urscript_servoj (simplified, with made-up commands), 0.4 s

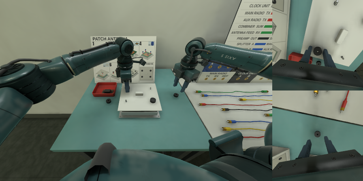R joints 104 72 -98 108 -84 94 -62, 414 -358 873, 0 0 -100, -99 -14 0, 44. L joints 93 -4 -85 63 91 -95 -33, 489 -83 875, 0 0 -100, -98 18 0, 38. Torso joints 260. Base. Head -16 42. Camera 110 -24 1194, 71 -21 -67, -28 -96 0
right: servoj([1.8171, 1.2604, -1.7123, 1.8923, -1.4694, 1.6402, -1.0836])
right: rq_move(152)
left: servoj([1.6298, -0.0741, -1.4907, 1.1079, 1.5856, -1.6636, -0.5690])
left: rq_move(167)
set_torso([0.260])
set_base([0.000, 0.000, 0.0000])
set_head([-0.2827, 0.7331])

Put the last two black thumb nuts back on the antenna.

right: servoj([1.8003, 1.2676, -1.7185, 1.8882, -1.4807, 1.6221, -1.0979])
set_base([0.000, 0.000, -0.0001])
set_head([-0.2802, 0.7326])
